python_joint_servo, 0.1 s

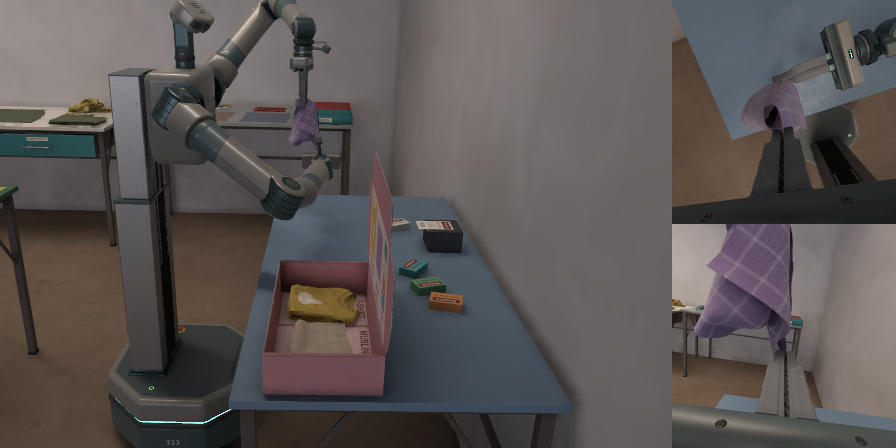R joints 58 30 -81 111 -36 15 -82, 492 152 250, -4 100 0, 100 4 -1, 2. L joints 147 35 -122 124 -49 73 60, 429 161 417, 0 0 -100, -17 -99 0, 2. Torso joints 739. Base. Camera 531 -1984 752, 1 94 -34, 100 0 3
right.servo_j([1.017, 0.532, -1.419, 1.936, -0.633, 0.259, -1.423])
right.gripper.move(0.002)
left.servo_j([2.562, 0.604, -2.123, 2.162, -0.848, 1.280, 1.049])
left.gripper.move(0.002)
torso.move(0.739)
base.move(0.000, 0.000, 0.000)

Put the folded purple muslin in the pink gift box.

right.servo_j([1.062, 0.544, -1.456, 1.952, -0.639, 0.240, -1.397])
right.gripper.move(0.000)
left.servo_j([2.562, 0.622, -2.118, 2.177, -0.868, 1.274, 1.024])
left.gripper.move(0.003)
